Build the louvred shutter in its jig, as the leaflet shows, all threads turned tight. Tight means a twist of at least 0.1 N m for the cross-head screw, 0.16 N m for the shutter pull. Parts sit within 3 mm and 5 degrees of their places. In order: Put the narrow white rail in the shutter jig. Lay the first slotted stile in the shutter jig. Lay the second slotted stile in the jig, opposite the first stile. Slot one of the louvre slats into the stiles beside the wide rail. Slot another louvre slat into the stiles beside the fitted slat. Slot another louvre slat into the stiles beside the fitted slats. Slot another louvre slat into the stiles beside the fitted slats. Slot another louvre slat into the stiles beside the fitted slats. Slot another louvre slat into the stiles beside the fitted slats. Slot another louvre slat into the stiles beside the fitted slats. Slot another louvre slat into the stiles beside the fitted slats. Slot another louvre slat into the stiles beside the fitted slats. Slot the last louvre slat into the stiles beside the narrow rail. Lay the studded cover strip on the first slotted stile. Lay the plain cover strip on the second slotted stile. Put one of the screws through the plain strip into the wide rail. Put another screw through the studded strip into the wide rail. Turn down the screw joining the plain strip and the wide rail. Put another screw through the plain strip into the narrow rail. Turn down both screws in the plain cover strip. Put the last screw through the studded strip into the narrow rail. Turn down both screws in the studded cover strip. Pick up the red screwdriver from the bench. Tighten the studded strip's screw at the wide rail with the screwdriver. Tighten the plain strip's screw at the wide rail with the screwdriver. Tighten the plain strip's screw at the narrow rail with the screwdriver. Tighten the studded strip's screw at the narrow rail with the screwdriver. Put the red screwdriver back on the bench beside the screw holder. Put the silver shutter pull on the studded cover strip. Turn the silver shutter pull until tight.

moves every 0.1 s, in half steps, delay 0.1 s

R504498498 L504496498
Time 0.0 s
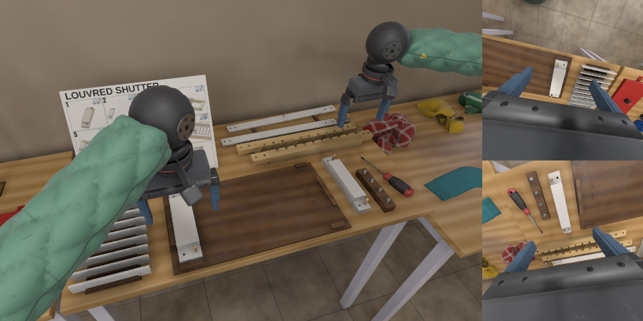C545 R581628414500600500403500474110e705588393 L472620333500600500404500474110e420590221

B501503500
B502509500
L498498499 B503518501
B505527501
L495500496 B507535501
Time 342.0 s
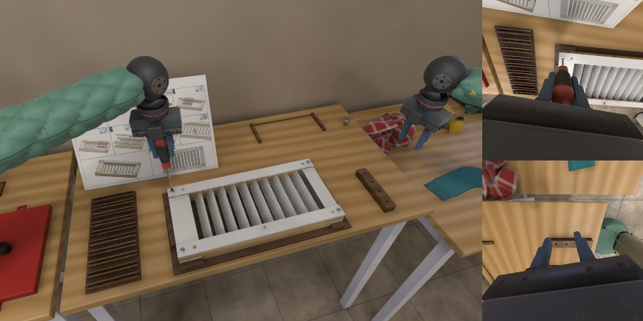C545 R624648415500600500549500413043e721603334 L451636391499600500599501514029e375581289

L520448504501474498500e519476522
L535466508500454500500e526476533
L549486512500438500500e533480545
L560498516500424500500e539478551
L566496517500418500500e543474552
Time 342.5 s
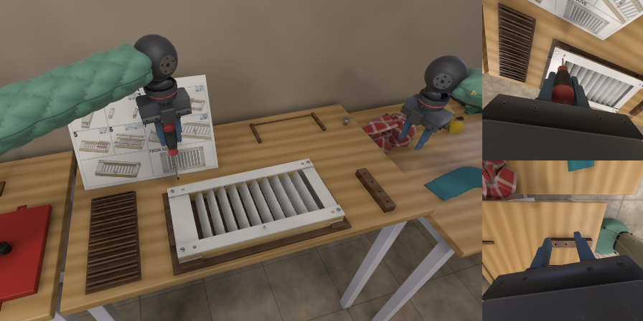C545 R624648415500600500549500413043e721603334 L458627392499600500589501545029e379574294

L570496516500412500500e548472556
L568496516500410500500e549474554
L570496518502408501500e553472553
L570496518502410501500e556472552
L572496519501408498500e560470553
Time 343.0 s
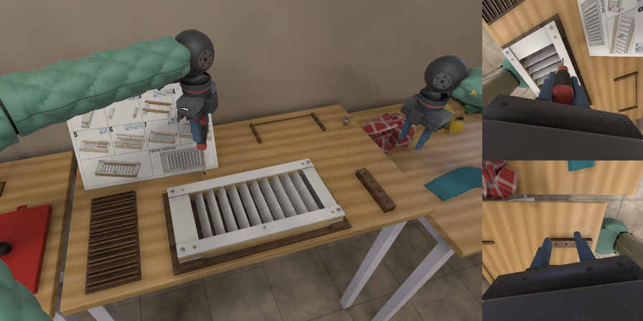C545 R624648415500600500549500413043e721603334 L477627398499600499529501596029e391565305

L572496519501408498500e562470552
L570498516500408500500e563472550
L570494516502408501500e567472549
L572494519502408501500e570468546
L572496517501408498500e574468545
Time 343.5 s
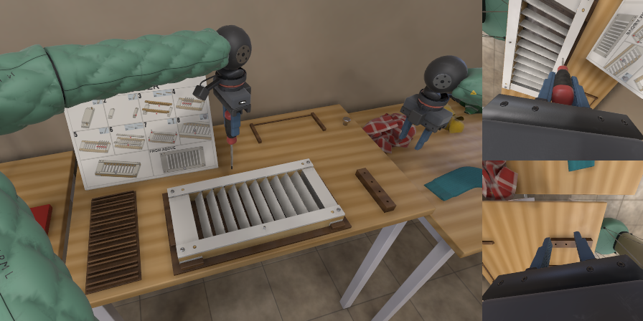C545 R624648415500600500549500413043e721603334 L498626404500600499440500580029e409553318

L572496517501410498500e576470541
L570496518500410500500e578472540
L568496518500410500500e582472539
L572494519502408499500e585470537
L572496517502408501500e588472534
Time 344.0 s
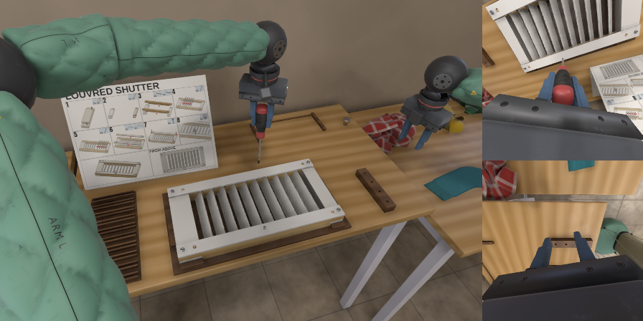C545 R624648415500600500549500413043e721603335 L515626409500600499402501518029e425545324

L570496518500408500500e590474533
L570498518501408498500e595476530
L570494518502410499500e597476526
L564496517502416501500e593482525
L558494515500422500500e589486522
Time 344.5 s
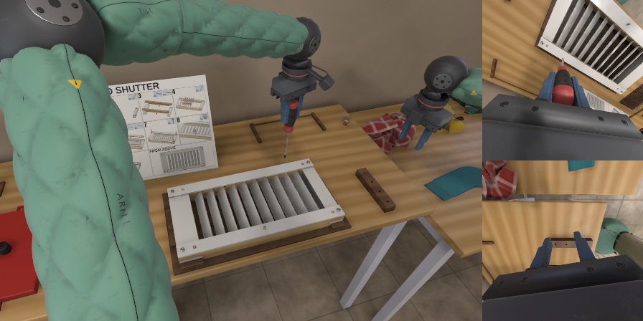C545 R624648415500600500549500413043e721603335 L535626415501600500421500438029e447534329

L552496513500430500500e569506528
L547496512502438499500e549520531
L539498509502446499500e548518529
L535500508500454500500e542522527
L530506505500462500500e528536533
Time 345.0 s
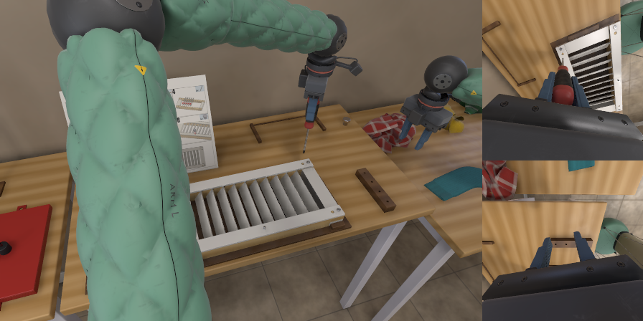C545 R624648415500600500549500413043e721603335 L549626419500600501473501404029e463532332

L520516502500472500500
L508520500500484500500
L502518499
L499512496501498498500
hold
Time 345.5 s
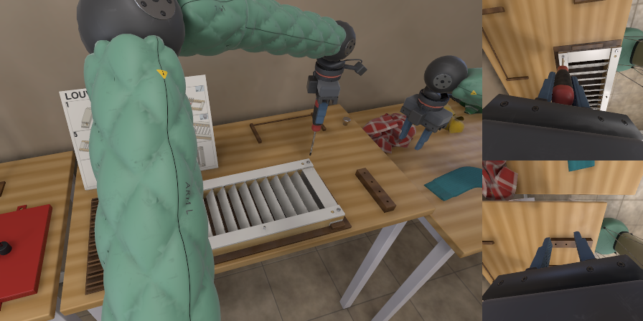C545 R624648415500600500549500413043e721603335 L554631421500600500495500400029e466536336

L499496498
hold
hold
hold
hold
L497510495
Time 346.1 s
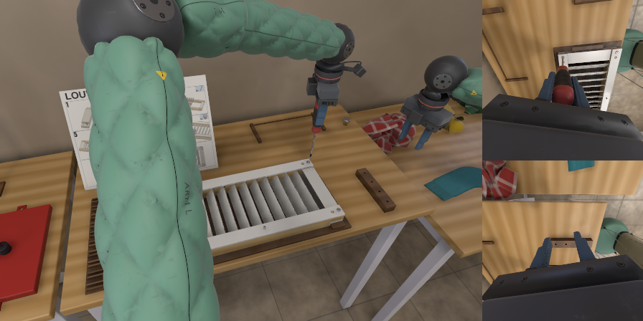C545 R624648415500600500549500413043e721603335 L554632421501600500495500400029e466536336

L495522494501500502500
L495524494
L499514498
L499512498
L499510498500508500500
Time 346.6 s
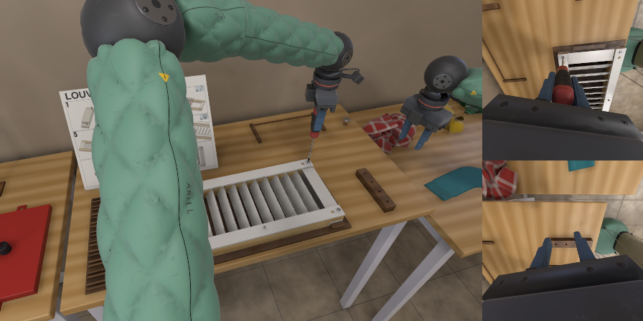C545 R624648415500600500549500413043e721603335 L554636420500600501495501400029e467537337

L499506498501544498500e495536524
L499506498500584500500
L498506499500602500500e474564532
L498504499499606498500e476564533
L500504500499608498500
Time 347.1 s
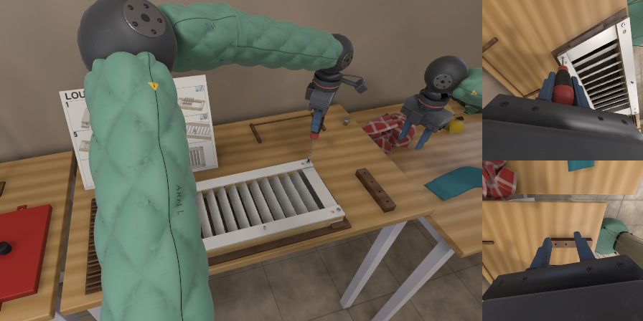C545 R624648415500600500549500413043e721603335 L554637420499600501448500415029e462544340

L501504498501608498500e483562530
L501504496501608498500
L501504496501608498500e488562528
L501504498499608498500e491558524
L501504498499608498500
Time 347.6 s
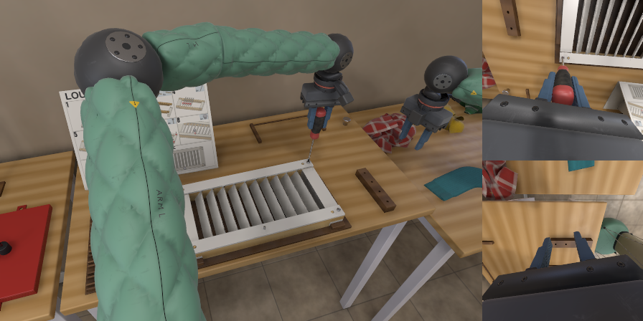C545 R624648415500600500549500413043e721603335 L554637421499600501400499497029e455556345

L501504496499608498500e493558523
L499504496499606498500
L499504496499608498500e498552520
L499504496499608498500
L500504494498608499500e503550520
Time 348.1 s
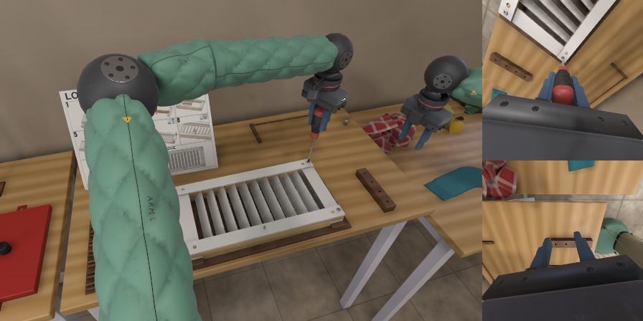C545 R624648415500600500549500413043e721603335 L555637421500600500443500582029e451566348

L500504494500606500500e503546518
L500504494499608498500e504542516
L497504495499608498500
L497504495499606498500e504544516
L497504495498610499500
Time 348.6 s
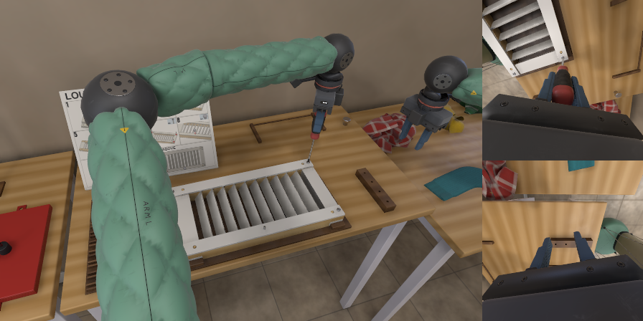C545 R624648415500600500549500413043e721603335 L555637420499600500536501593029e449574350

L497504495498608499500e507536512
L497504495498600499500
L497504497499562498500
L499504498499524498500
hold
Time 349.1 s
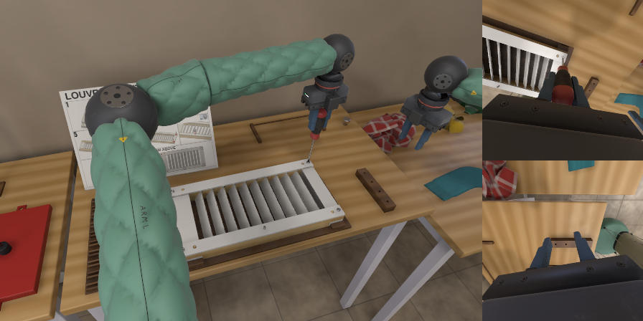C545 R624648415500600500549500413043e721603335 L555637420499600500594501533029e448580352

L499504496
L499504496500506500500
L499504496500536500500e508518507
L497504497498568499500
L497506497499584498500e504532509
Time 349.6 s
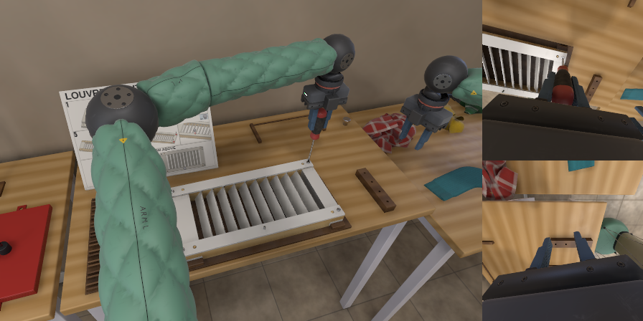C545 R624648415500600500549500413043e721603335 L555637420498600500599502514029e448582352

L497506497499586498500
L497506497501588498500e504526507
L497506497500584500500
L499506498500554500500
L499506498500522500500
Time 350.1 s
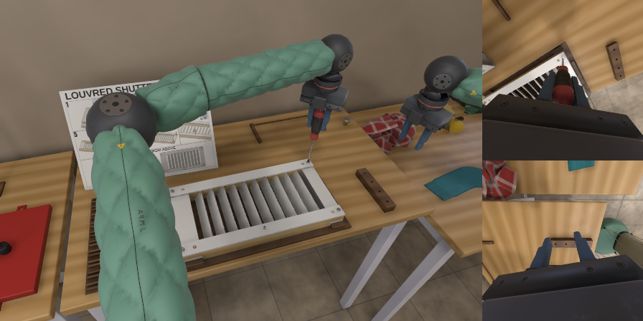C545 R624648415500600500549500413043e721603335 L554637420499600501586501448029e447585352

hold
hold
L499498498501498498500
L499490496500492500500
L499484496
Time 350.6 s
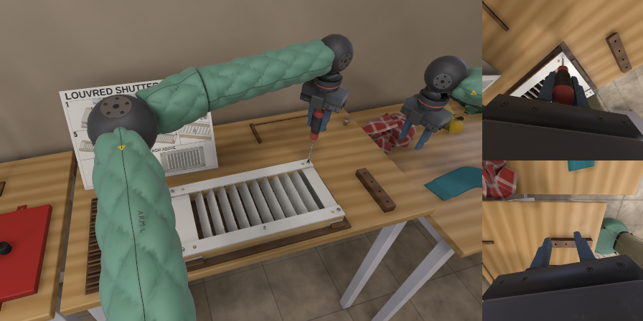C545 R624648415500600500549500413043e721603335 L554637420499600500581501442029e447586353

L499480496500490500500
L499484496501458498500e515492505
L499492496501422498500e514486502
L501496496500404500500e518488503
L501498498500400500500
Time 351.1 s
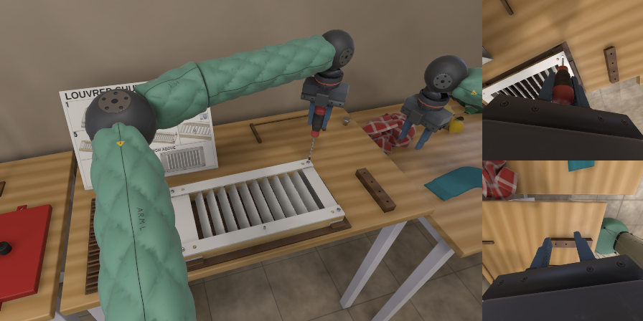C545 R624648415500600500549500413043e721603335 L554635420500600500596500471029e447582352

L501496498502400501500e518490503
L499496498500400500500
L499496498500398500500e518482501
L499496498500400500500
L501494498500400500500e520484502
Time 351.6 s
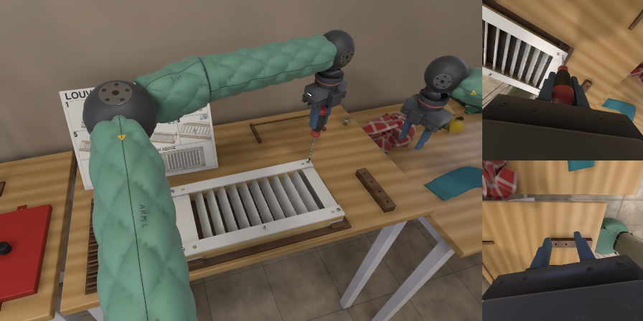C545 R624648415500600500549500413043e721603335 L555635420499600499581501559029e448577351

L499498498500402500500
L498496499500400500500e520484502
L498496499500398500500
L498496499500400500500e521482500
L499496498500398500500
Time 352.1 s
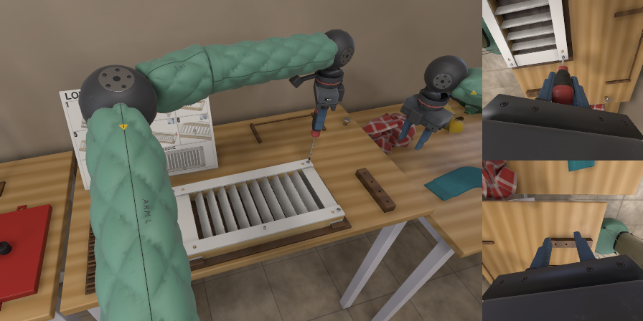C545 R624648415500600500549500413043e721603335 L555635420500600499501501600029e450570349

L499494498500402500500e521480500
L498496499500402500500
L498496499502400501500e523478499
L499500498500406500500
L499500498500442500500e520492502
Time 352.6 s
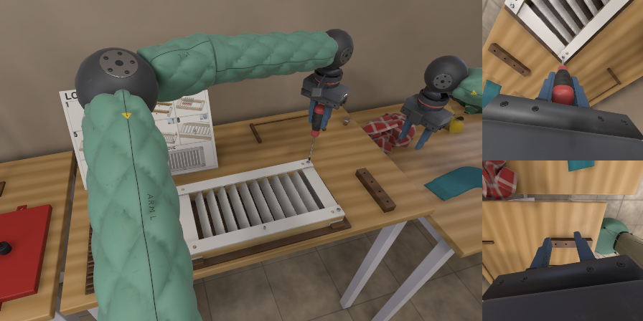C545 R624648415500600500549500413043e721603335 L555635421500600499420501560029e452561347

L497508497
L497512497
L497512497500506500500
L501508496501542498500
L501508496501584498500e500548521
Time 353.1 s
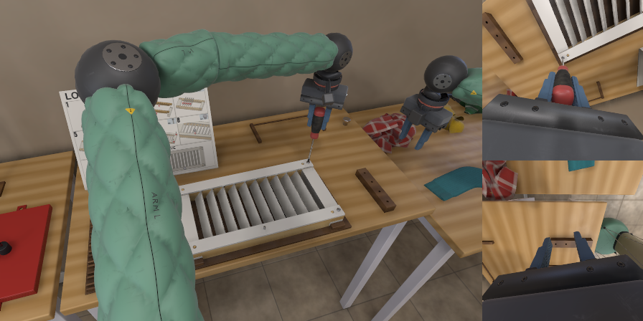C545 R624648415500600500549500413043e721603335 L554637421500600500408500539029e453559346

L501506496499604498500e500550521
L501506496498598499500
L501506496499566498500
L499506496499528498500
hold
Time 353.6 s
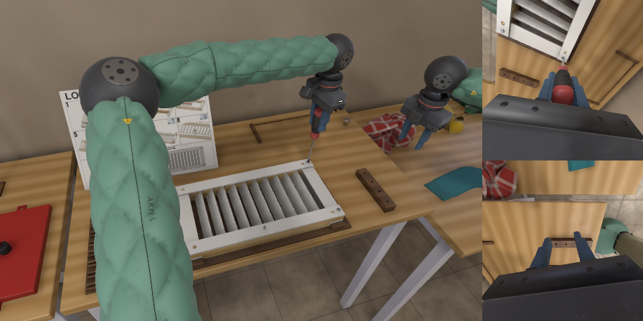C545 R624648415500600500549500413043e721603335 L555637421499600499457500590029e451567349

hold
L501500496501500498500
L501492496500496500500
L501478496501496498500
L500462494501494498500e513490500
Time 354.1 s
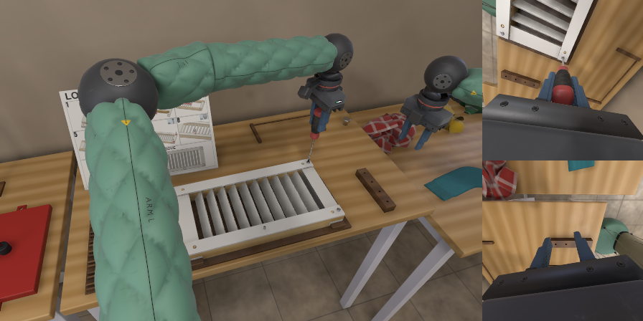C545 R624648415500600500549500413043e721603335 L555637421499600499458500591029e451567349

L500448485500488500500e514478496
L504444472500480500500e514474494
L512460451500464500500e510474493
L516484432500446500500e505472489
L521494414500432500500e505464485
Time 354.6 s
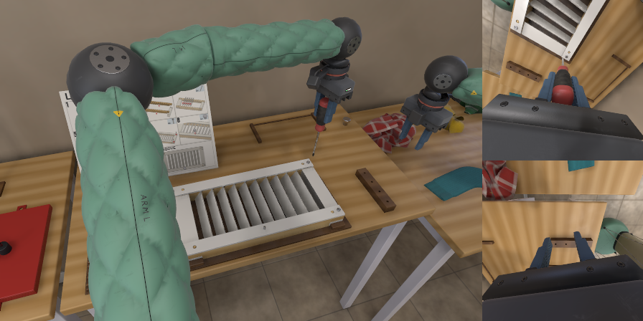C545 R624648415500600500549500413043e721603335 L556627415500600500443500582029e451559345

L523494407499426498500e508456479
L524494405498426499500e513452479
L523496409498430499500e516454480
L522496417500436500500
L517496428500442500500
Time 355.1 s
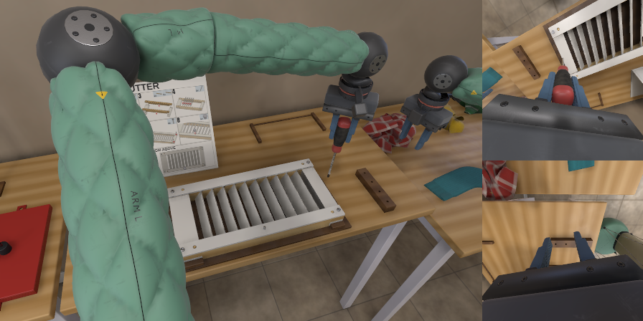C545 R624648415500600500549500413043e721603335 L563626392501600500405501531029e451544337

L514496437500450500500
L512498445500458500500e522472488
L511506455500466500500e523480492
L507514469498476499500e518494501
L503522482499486498500
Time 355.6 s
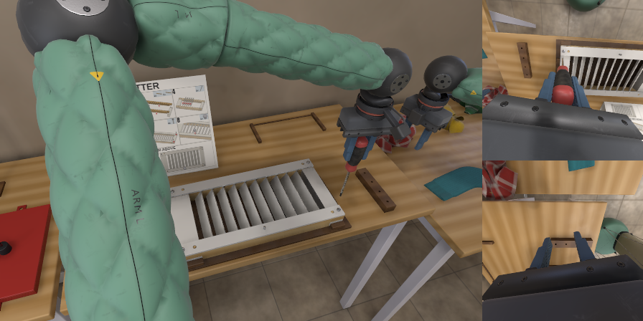C545 R624648415500600500549500413043e721603335 L567627376500600500401500487029e454533331

L500520492
L497512495
hold
hold
hold
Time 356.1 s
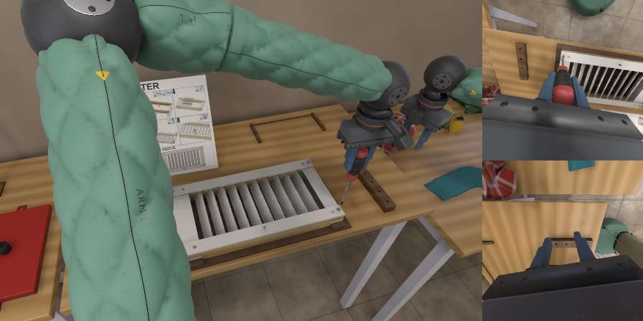C545 R624648415500600500549500413043e721603335 L567632374501600500402501481029e455534331

hold
hold
hold
L497512497
L497524497501498502500
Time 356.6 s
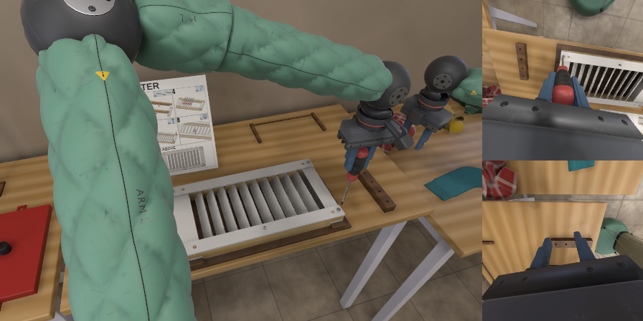C545 R624648415500600500549500413043e721603335 L568632374501600500402501481029e455534331

L497524495
L499514496500500500500
L499510498
L499510498500508500500
L499506496500544500500e498534522
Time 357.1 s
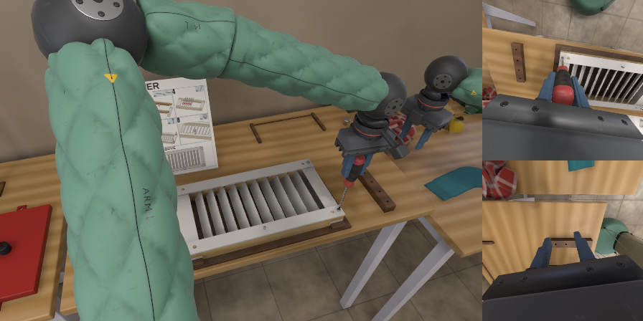C545 R624648415500600500549500413043e721603335 L567637374500600500402500481029e456536333

L499506496500584500500
L499506498498602499500e480570540
L499506498498608499500
L499506498498608499500e483570537
L499506496498610499500
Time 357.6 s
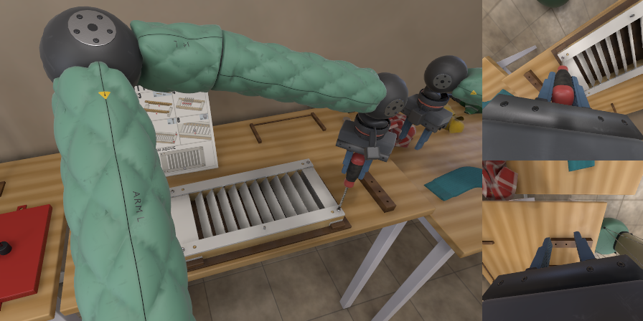C545 R624648415500600500549500413043e720603335 L568637374500600500418500557029e451546338

L499504496498608499500e491564531
L499504496500608500500
L500504494500606500500e494564527
L499504496498610499500e495562526
L497504495498610499500
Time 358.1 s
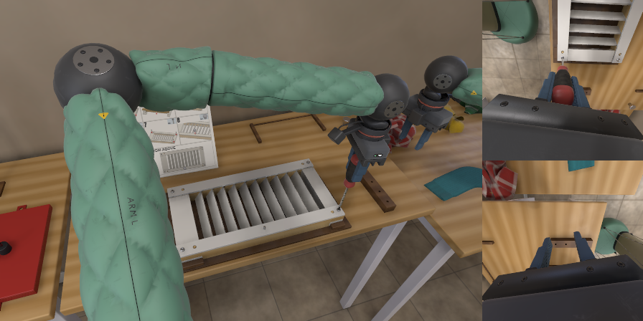C545 R624648415500600500549500413043e721603335 L568637374499600501502499600029e447559344

L497504495498608499500e494558521
L497504495498608499500
L497504495498606499500e501552519
L497504495498610499500
L495504494498608499500e499550516
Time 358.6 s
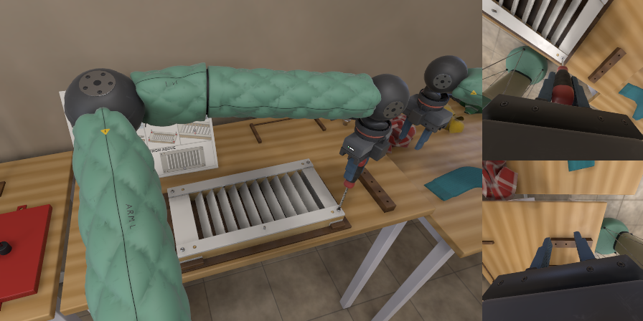C545 R624648415500600500549500413043e721603335 L568637373499600501585500553029e445571348

L495504496498606499500
L497504497498606501500e502548515
L497504497498608501500
L497504497499610502500e507540512
L495504496500610500500
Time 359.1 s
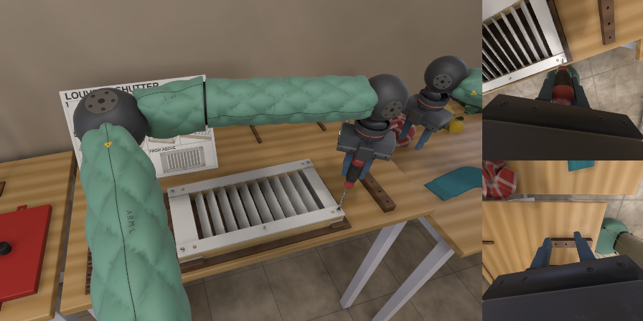C545 R624648415500600500549500413043e721603335 L567637373500600500587501451029e443582351

L495504496500604500500e501542511
L497504497499566502500
L499504498499528502500
hold
hold
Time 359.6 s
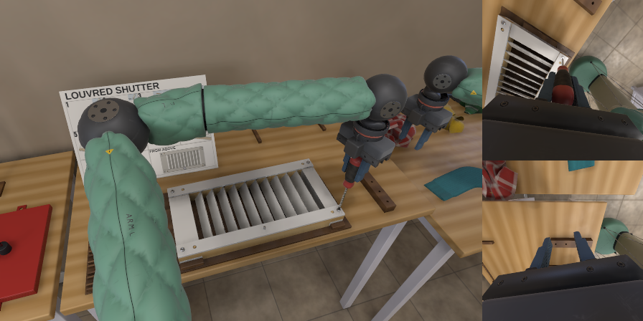C545 R624648415500600500549500413043e721603335 L567637373500600501555500416029e443587351

L497500497500500500500
L497492497500496500500
L497478497500494500500
L497462497499494502500
L493452496501486502500e506472495
L486450498503474503500e503462490
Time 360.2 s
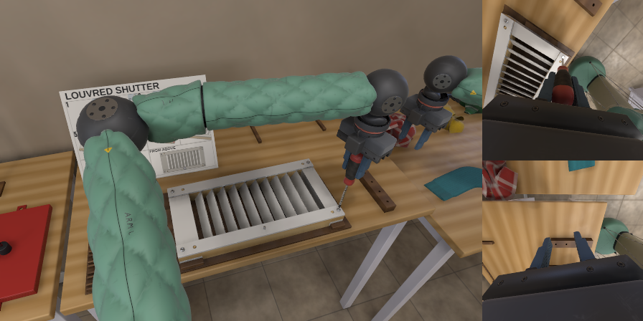C545 R624648415500600500549500413043e721603335 L567633374500600500559500419029e443582351

L474466503507456506500e495464488
L465488506508440509500e493472490
L460502507507432510500e495474490
L458504507507430510500e497470489
L460504503505430512500e500474492
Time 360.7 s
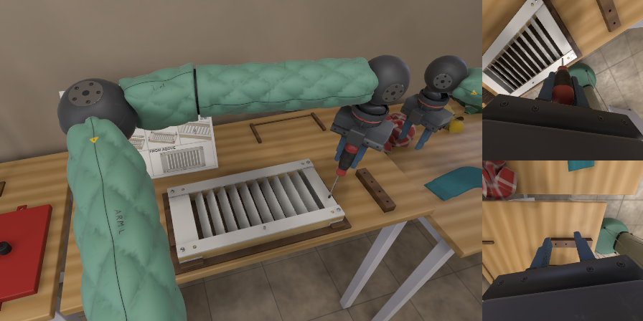C545 R624648415500600500549500413043e721603335 L560628375492600504587508451029e440574347

L460504501502428513500e502476492
L460504501500430513500e504482495
L460504503500430513500e504484495
L460502501499428512500e503488497
L461504499496428513500e501494498
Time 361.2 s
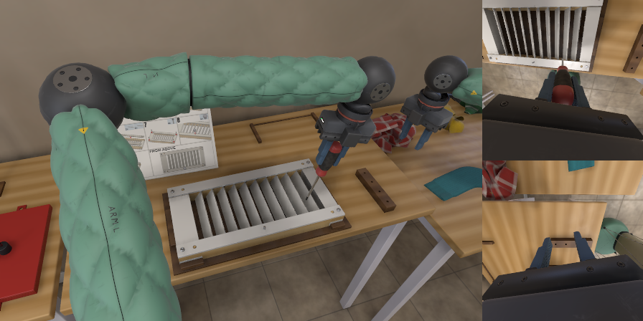C545 R624648415500600500549500413043e721603335 L549630377480598497597520514029e439566343

L461502499494428513500e499494498
L463504499495430511500e495496496
L465504498493430510500e489500495
R495496496 L465504498491428508500e487506496
R478494491499500504500 L467502499490430507500e481508494
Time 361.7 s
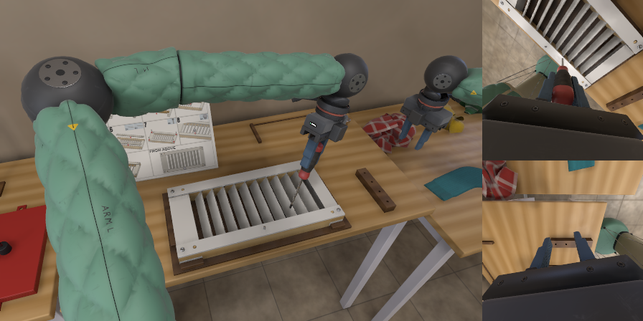C545 R624648415500600500549500413043e721603335 L539632377478595477565532569029e435563340

R456492487496502507500 L466502501488430505500e478508491
R430490482492504512500 L469504499488430505500e472512490
R409486475491506516500 L469504499487428502500e464518487
R398484472490506520500 L468502501487428500500e459518484
R392484470489506522500 L470502504488430499500e454516478
